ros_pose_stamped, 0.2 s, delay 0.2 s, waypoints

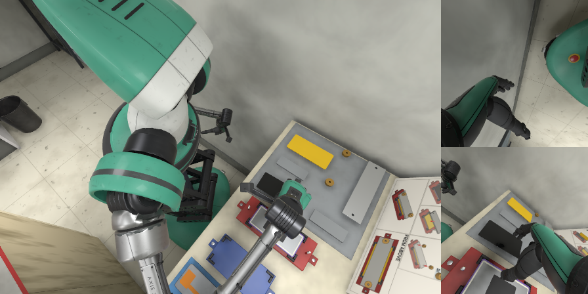R 412 -133 934, 0 0 -100, 49 87 0, 82, tips 15 -2 124, 24 95 125, 6 95 125, -10 40 62, -21 39 57. L 96 308 605, -80 -2 -60, -51 -51 69, 96, tips 15 12 123, 21 -106 124, 4 -106 125, -13 -107 122, -28 -104 102. Base. Camera 275 -340 1574, -10 50 -86, 99 13 -4
right_pose: {position: {x: 0.4117, y: -0.1329, z: 0.9341}, orientation: {x: -0.251, y: -0.968, z: -0.001, w: 0.002}}
right_gripper: {position: 0.0823}
right_thumb: {thumb_x: 0.0151, thumb_y: -0.0021, thumb_z: 0.1241}
right_index: {index_x: 0.0236, index_y: 0.0955, index_z: 0.1251}
right_middle: {middle_x: 0.0062, middle_y: 0.0949, middle_z: 0.1251}
right_ring: {ring_x: -0.0099, ring_y: 0.0399, ring_z: 0.0624}
right_little: {little_x: -0.0215, little_y: 0.0392, little_z: 0.0573}
left_pose: {position: {x: 0.0965, y: 0.3079, z: 0.6048}, orientation: {x: 0.778, y: -0.441, z: -0.385, w: 0.228}}
left_gripper: {position: 0.0960}
left_thumb: {thumb_x: 0.0151, thumb_y: 0.0120, thumb_z: 0.1231}
left_index: {index_x: 0.0211, index_y: -0.1057, index_z: 0.1242}
left_middle: {middle_x: 0.0040, middle_y: -0.1062, middle_z: 0.1253}
left_ring: {ring_x: -0.0125, ring_y: -0.1069, ring_z: 0.1215}
left_little: {little_x: -0.0281, little_y: -0.1044, little_z: 0.1022}
base: {forward: 0.0000, left: 0.0000, turn_left: 0.000}

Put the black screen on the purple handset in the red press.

right_pose: {position: {x: 0.4189, y: -0.0833, z: 0.9170}, orientation: {x: -0.242, y: -0.970, z: -0.004, w: -0.002}}
right_gripper: {position: 0.0822}
right_thumb: {thumb_x: 0.0152, thumb_y: -0.0021, thumb_z: 0.1241}
right_index: {index_x: 0.0235, index_y: 0.0951, index_z: 0.1251}
right_middle: {middle_x: 0.0061, middle_y: 0.0951, middle_z: 0.1251}
right_ring: {ring_x: -0.0100, ring_y: 0.0399, ring_z: 0.0657}
right_little: {little_x: -0.0215, little_y: 0.0392, little_z: 0.0593}
left_pose: {position: {x: 0.0963, y: 0.3080, z: 0.6048}, orientation: {x: 0.778, y: -0.444, z: -0.380, w: 0.231}}
base: {forward: 0.0001, left: 0.0002, turn_left: 0.000}
